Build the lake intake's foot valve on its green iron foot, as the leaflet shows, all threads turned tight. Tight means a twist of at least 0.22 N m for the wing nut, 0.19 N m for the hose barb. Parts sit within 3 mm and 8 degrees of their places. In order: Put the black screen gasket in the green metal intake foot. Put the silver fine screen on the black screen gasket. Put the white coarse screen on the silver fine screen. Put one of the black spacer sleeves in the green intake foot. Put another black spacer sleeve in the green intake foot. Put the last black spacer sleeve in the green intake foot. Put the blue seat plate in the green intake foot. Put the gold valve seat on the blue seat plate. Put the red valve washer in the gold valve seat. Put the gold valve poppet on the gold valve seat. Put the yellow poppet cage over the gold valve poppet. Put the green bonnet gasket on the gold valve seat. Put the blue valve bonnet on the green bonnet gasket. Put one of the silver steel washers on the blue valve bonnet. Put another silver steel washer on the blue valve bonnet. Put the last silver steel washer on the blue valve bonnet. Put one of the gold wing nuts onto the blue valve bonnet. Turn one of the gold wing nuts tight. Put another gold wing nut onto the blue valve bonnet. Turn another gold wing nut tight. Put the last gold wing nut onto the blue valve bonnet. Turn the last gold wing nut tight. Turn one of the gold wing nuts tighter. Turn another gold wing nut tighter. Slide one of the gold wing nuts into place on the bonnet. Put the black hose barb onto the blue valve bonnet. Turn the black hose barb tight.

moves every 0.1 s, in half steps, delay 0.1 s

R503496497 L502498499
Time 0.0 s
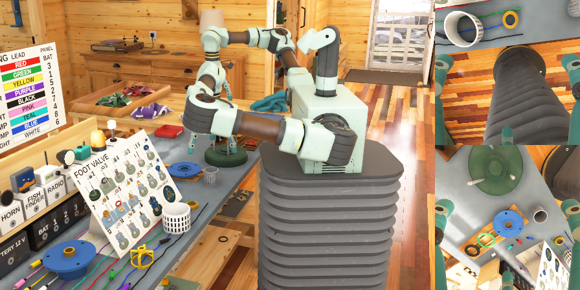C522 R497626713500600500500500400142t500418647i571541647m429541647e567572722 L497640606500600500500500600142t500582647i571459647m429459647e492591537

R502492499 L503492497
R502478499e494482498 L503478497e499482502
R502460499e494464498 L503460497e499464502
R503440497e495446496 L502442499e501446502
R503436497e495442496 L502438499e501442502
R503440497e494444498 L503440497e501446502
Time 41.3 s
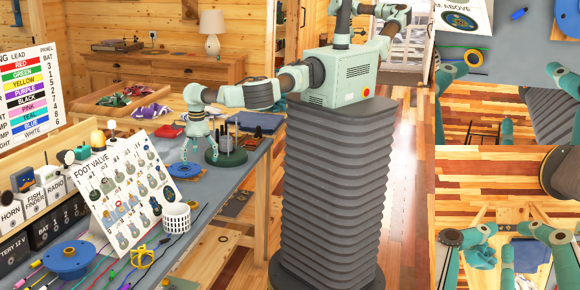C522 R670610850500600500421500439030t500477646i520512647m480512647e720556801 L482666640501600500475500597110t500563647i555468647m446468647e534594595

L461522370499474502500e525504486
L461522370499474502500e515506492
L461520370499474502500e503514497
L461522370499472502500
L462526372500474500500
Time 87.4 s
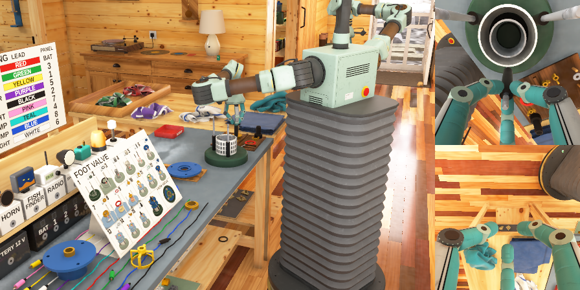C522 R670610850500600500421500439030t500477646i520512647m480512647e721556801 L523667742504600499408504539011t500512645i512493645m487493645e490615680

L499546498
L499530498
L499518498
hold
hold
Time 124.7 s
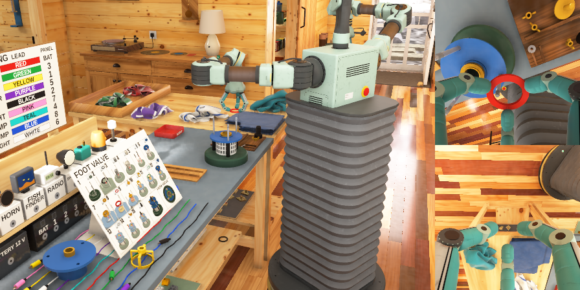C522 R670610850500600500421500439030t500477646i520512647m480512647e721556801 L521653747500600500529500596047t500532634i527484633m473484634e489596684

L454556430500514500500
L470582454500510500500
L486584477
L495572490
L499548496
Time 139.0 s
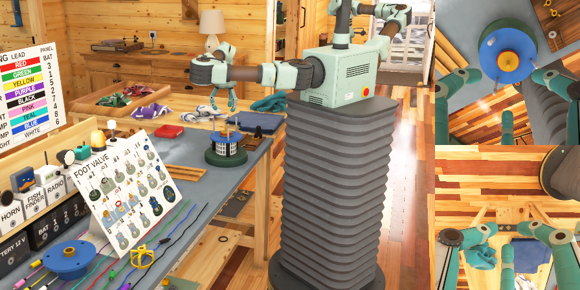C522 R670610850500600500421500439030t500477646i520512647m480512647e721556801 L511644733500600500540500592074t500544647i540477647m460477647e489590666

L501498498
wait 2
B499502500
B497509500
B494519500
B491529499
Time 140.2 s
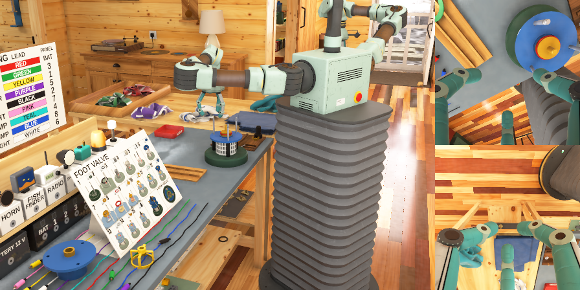C522 R655610827500600500421500439030t500477646i520512647m480512647e707556781 L496644710500600500540500591076t500546647i540477647m460477647e475590646

B479565499
B478566499
B479564499
B480562499
B481558499
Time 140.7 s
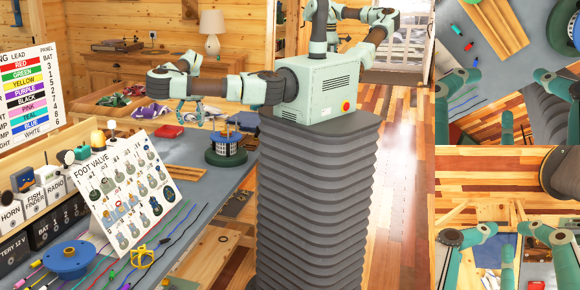C522 R635610797500600500421500439030t500477646i520512647m480512647e688556751 L476644681500600500541500591076t500546647i540477647m460477647e455590618

B483552499
B485545500
B488537500
B491528500
B494518499
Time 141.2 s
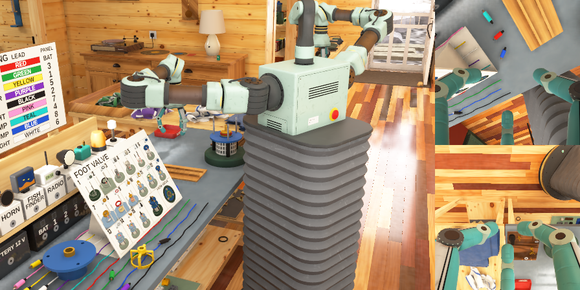C522 R620609775500600500421500439030t500477646i520512647m480512647e672556728 L461644659500600500541500591076t500546647i540477647m460477647e439590595

hold
hold
hold
hold
hold
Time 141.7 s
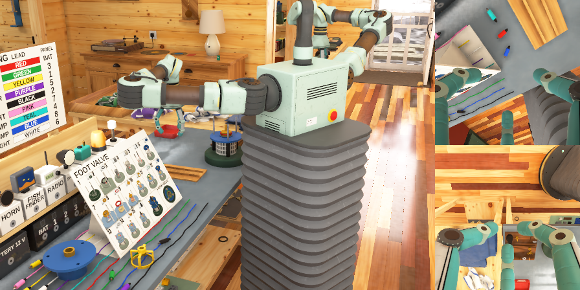C522 R620610774500600499420500439030t500477646i520512647m480512647e670556724 L460644658500600499541501591076t500546647i540477647m460477647e437590591

hold
hold
hold
hold
hold
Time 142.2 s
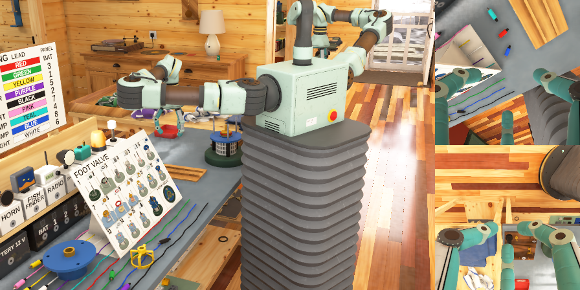C522 R619610773500600500421500439030t500477646i520512647m480512647e670556724 L459644657500600500541500591076t500546647i540477647m460477647e437590591

hold
hold
hold
L499480496
L498460491500496500500
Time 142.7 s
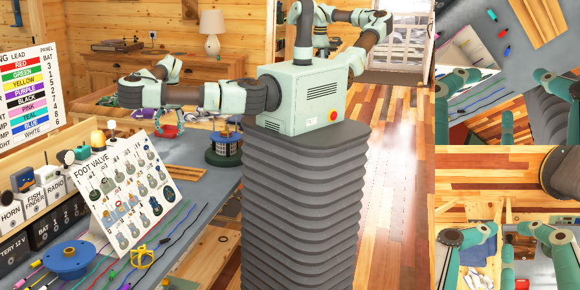C522 R619610773500600500420500439030t500477646i520512647m480512647e670556724 L460643657500600500541500591076t500546647i540477647m460477647e437590591

L492436471500484500500
L485426446500468500500
L476444410500448500500
L472472383500432500500
L468504368500422500500
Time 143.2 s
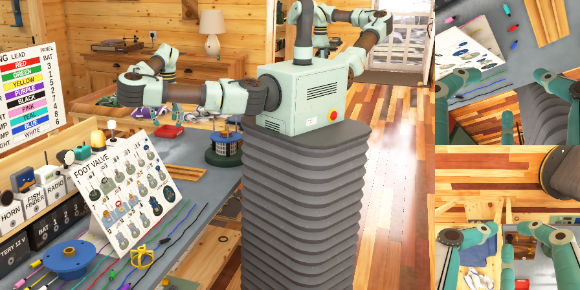C522 R620610773500600500420500439030t500477646i520512647m480512647e670556724 L457632648500600500521500598076t500546647i540477647m460477647e438586583

L468524366500420500500
L471534364498420499500
L473538365498420499500
L477538366498420501500
L479538365498420501500
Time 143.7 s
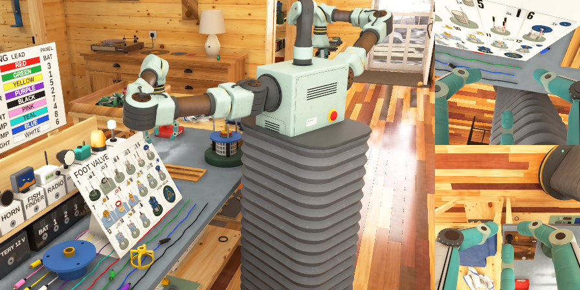C522 R619610773500600500420500439030t500477646i520512647m480512647e670556724 L450638619501600500463500593076t500546647i540477647m460477647e448594553

L482538363498420501500
L484538364500420500500e601538396
L484538364499420502500e604540407
L487538365500422500500
L490538364498422499500
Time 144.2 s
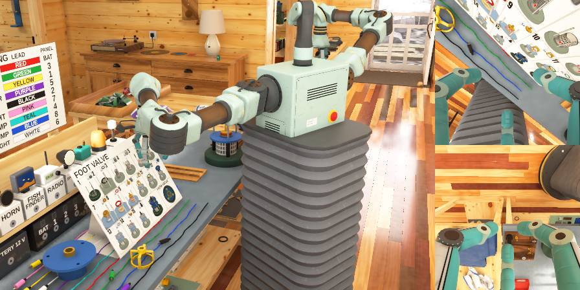C522 R619610773500600500420500439030t500477646i520512647m480512647e670556724 L446646590500600500417500556076t500546647i540477647m460477647e469602528

L492538362498422499500
L494538363498420501500e605530447
L496538363499420502500e602534457
L497546368499422502500e592540469
L500558373498426499500e584542477
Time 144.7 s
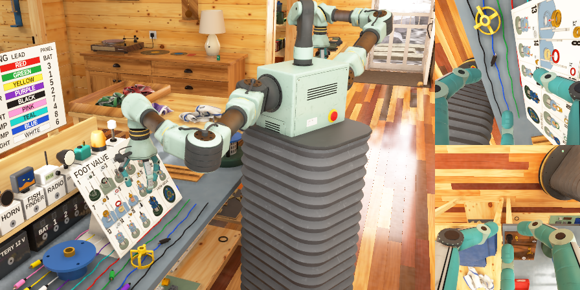C522 R619610773500600500420500439030t500477646i520512647m480512647e669556724 L444655561500600501400500500076t500546647i540477647m460477647e492609515

L502576386498436499500e569536485
L503594405498446499500e560528488
L503610432498462501500e543528494
L504614459499478502500e523520498
L503604482499490502500e510514501
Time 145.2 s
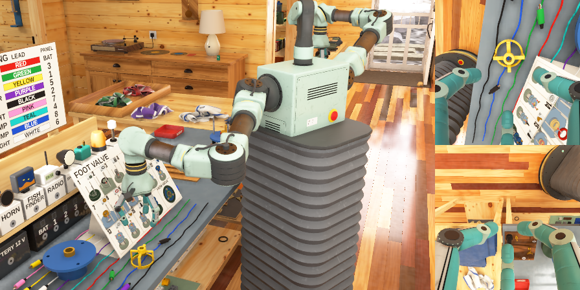C522 R619610773500600500420500439030t500477646i520512647m480512647e669556724 L444676540501600500409501459076t500546647i540477647m460477647e508617511

L502582492e499508502
L501556498e499508502
L501534498
hold
L502504499
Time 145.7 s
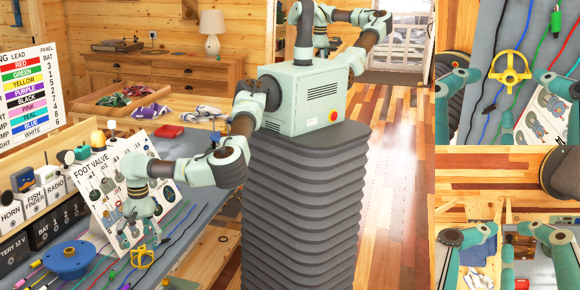C522 R619610773500600500420500439030t500477646i520512647m480512647e669556724 L444689539500600500410500457076t500546647i540477647m460477647e508619512

L502500499
hold
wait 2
L498514499500498500500e491498502
L496532501e489500503
L496550501e486510506
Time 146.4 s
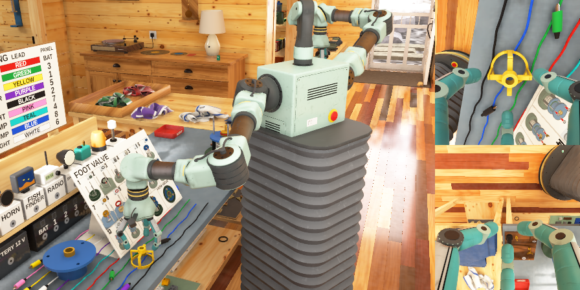C522 R619610773500600500420500439030t500477646i520512647m480512647e669556724 L444691539500600500410500457076t500546647i540477647m460477647e507619512

L496556501500498500500
L498548499
L501532498
L501516498
hold
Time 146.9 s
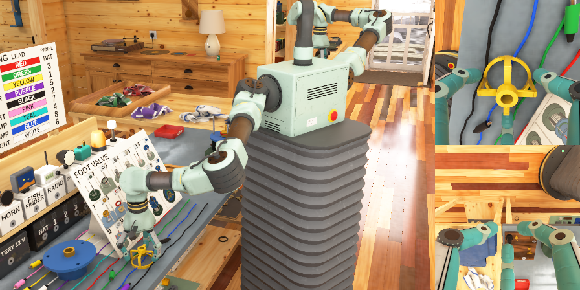C522 R619610773500600500420500439030t500477646i520512647m480512647e669556724 L443700539501600500410501456076t500546647i540477647m460477647e505622513

hold
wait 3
Lt500493493i493504492m507504492
Lt500489490i490506488m510506488
Lt500488488i489507487m511506487
Lt500492495i498501500m502501500
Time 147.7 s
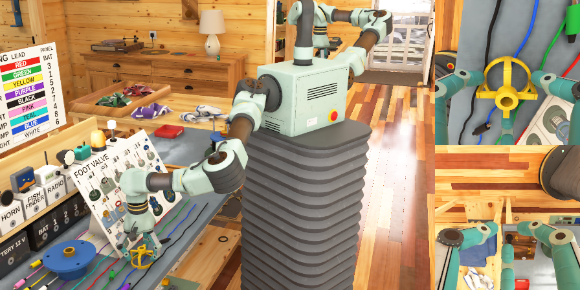C522 R619610773500600500420500439030t500477646i520512647m480512647e669556724 L443701539500600500410500456057t500537639i532482638m469482638e505623513

Lt500499501i499501502m501501502
Li499500502m502502502
L502492499t500501501
L502484499m503502498
L502468499t500499498i498501498
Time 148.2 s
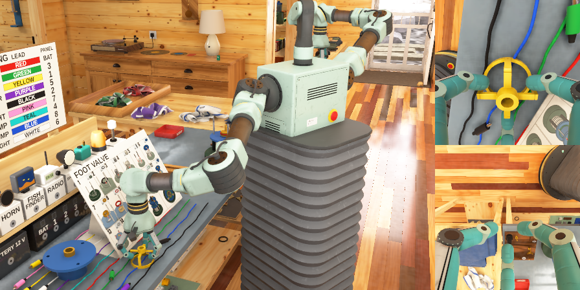C522 R619610773500600500420500439030t500477646i520512647m480512647e669556724 L443701539500600500410500456053t500534638i530484638m470483638e505622513

L501452498m503501498
L501428498e503464490
L500402500e506450487
L502380501e504436487
L501368502m503502498e504428487
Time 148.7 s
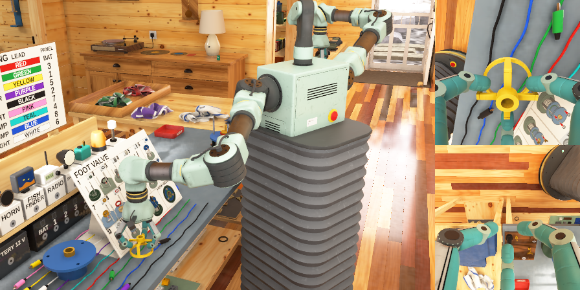C522 R619610773500600500420500439030t500477646i520512647m480512647e669556724 L443689539500600500410500456051t500534636i529485636m470483637e506616512

L501368519e494432492
L500376542500502500500e482442499
L500394571500504500500t500499500
L501416598i498499499
L504442616501506498500
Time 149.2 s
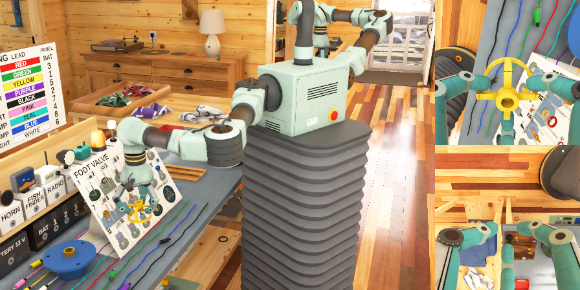C522 R619610773500600500420500439030t500477646i520512647m480512647e669556724 L443663545500600500410499457051t500534637i529485636m471483636e504603510

L505462626501506498500e419498528
L507474631500506500500e407506540
L509480634500506500500e401508546
L511480632502506501500e398506556
L516482632502506499500e395502565
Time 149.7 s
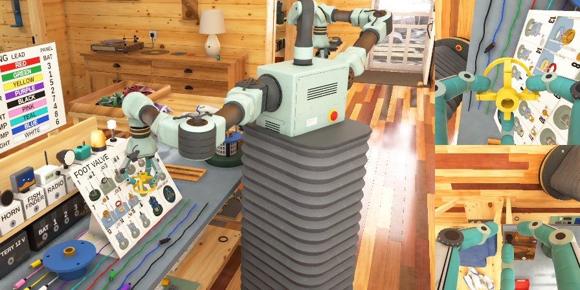C522 R619610773500600500420500439030t500477646i520512647m480512647e669556724 L444654575500600499408499461050t500534637i528485636m470483636e482601519

L518482632502506501500e395498575
L521482633500506500500e389488588
L524482632500506500500
L526484631501506498500
L528482631502506499500
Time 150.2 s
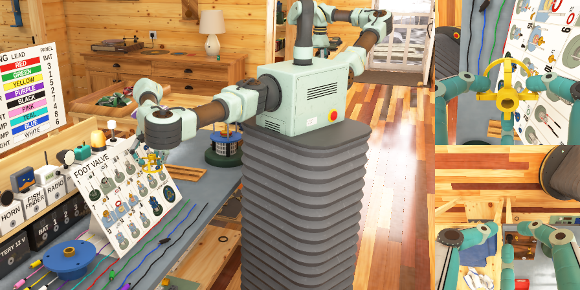C522 R619610773500600500420500439030t500477646i520512647m480512647e670556724 L447651601500600499406499465050t500534637i528485636m470483636e463600533

L531480630502506501500
L529484606
L521490564500504500500
hold
L503496503
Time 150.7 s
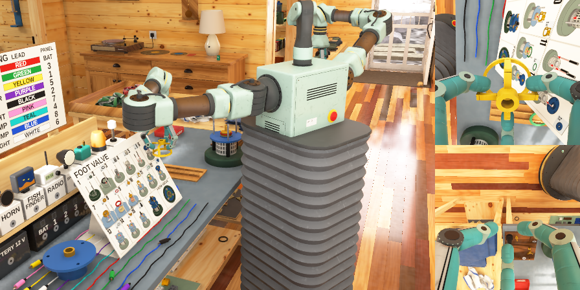C522 R619610773500600500420500439030t500477646i520512647m480512647e670556724 L453648626500600499405500468050t500534637i528485636m470483636e446595556

hold
L499498498502500501500
hold
L501498498
L503496505
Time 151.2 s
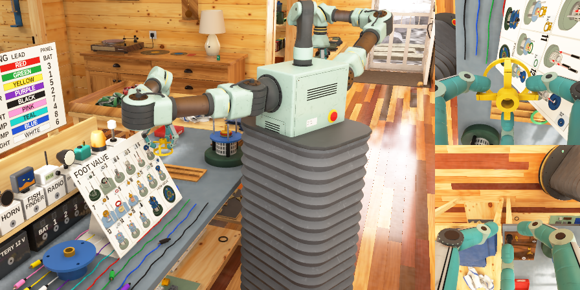C522 R619610773500600500420500439030t500477646i520512647m480512647e670556724 L453648627500600500405500469050t500534637i528485636m470483636e446595557

L515492540500502500500e480480548
L526486583500504500500e460474595
L537482615500506500500e452472636
L542482627500506500500e458474650
L548482629500506500500
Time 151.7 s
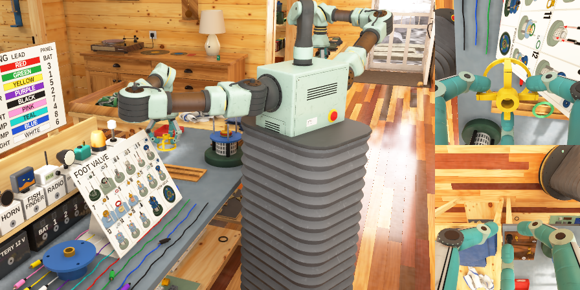C522 R619610773500600500420500439030t500477646i520512647m480512647e670556724 L456646637500600500405500470050t500534637i528485636m470483636e441592569

L551482625502506501500
L554480622502506501500
L556482621502506501500
L559482619501506498500
L561482620501506498500
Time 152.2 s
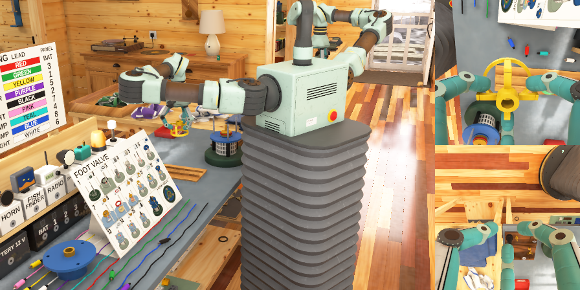C522 R619610773500600500421500439030t500477646i520512647m480512647e670556724 L466643665500600500403499475050t500534637i528485636m470483636e437587602

L561482618502506499500
L564482617502506501500
L566482615502506501500
L569482614502506501500
L571482613502506501500
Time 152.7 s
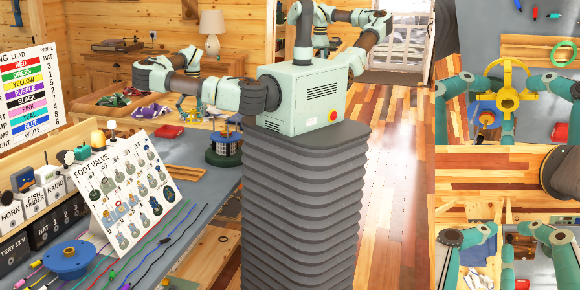C522 R620610773500600500420500439030t500477646i520512647m480512647e670556724 L481639694500600499402500479050t500534637i528485636m470483636e445584637

L574482611502506501500
L577482608502506501500
L579484607502506501500
L580492605502506501500
L579506602502506501500
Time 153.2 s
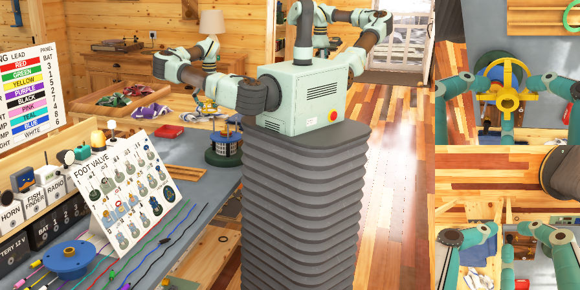C522 R620610773500600500421500439030t500477646i520512647m480512647e670556724 L496636716500600499401500483050t500534637i528485636m470483636e458582656

L572532590
L560554572502504499500
L541566545
L522562523
L508546507
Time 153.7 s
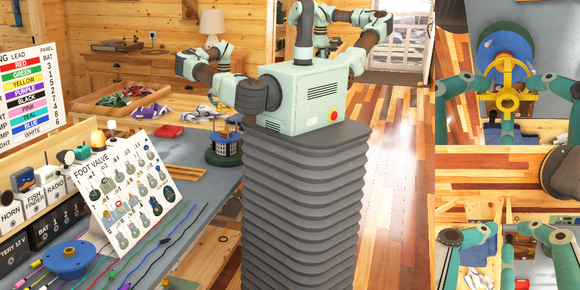C522 R620610774500600500421500439030t500477646i520512647m480512647e670556724 L510644734500600499401500487050t500534637i528485636m470483636e475586673

L502530501
L501514498
hold
hold
hold
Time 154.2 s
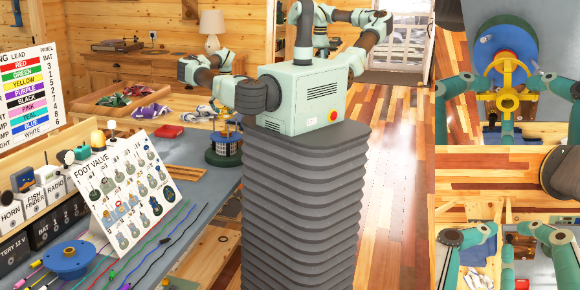C522 R620610773500600500421500439030t500477646i520512647m480512647e670556724 L511651736500600500401500487050t500534637i528485636m470483636e476591674

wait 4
L499498496
hold
hold
L500510494
L500526492
L502548492499498502500
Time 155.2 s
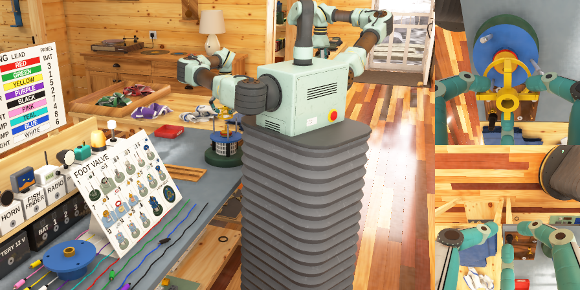C522 R620610773500600500420500439030t500477646i520512647m480512647e670556724 L511651736500600500401500487050t500534637i528485636m470483636e476591674

L502562492
L504564493500498500500
L502554492
L502538494
L499522496502498501500
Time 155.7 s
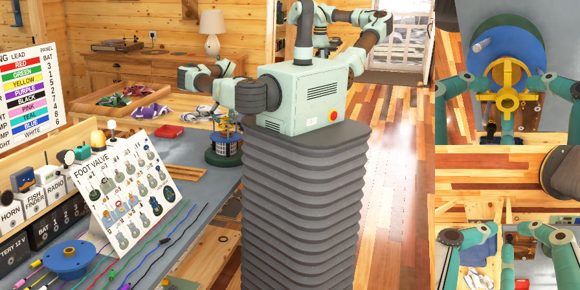C522 R620610773500600500420500439030t500477646i520512647m480512647e670556724 L512663735500600500401500486050t500534637i528485636m470483636e476599674

L499510496
hold
L501498496500500500500
hold
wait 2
L499498498
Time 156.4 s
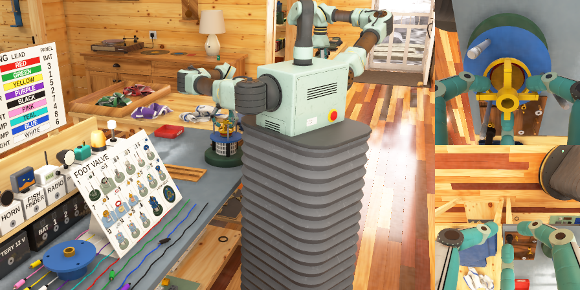C522 R620610773500600500420500439030t500477646i520512647m480512647e670556724 L512667734500600500401500485050t500534637i528485636m470483636e476601674

L500500500499500502500
L500504500
L502508499
L501510498
L501510496
L499510496
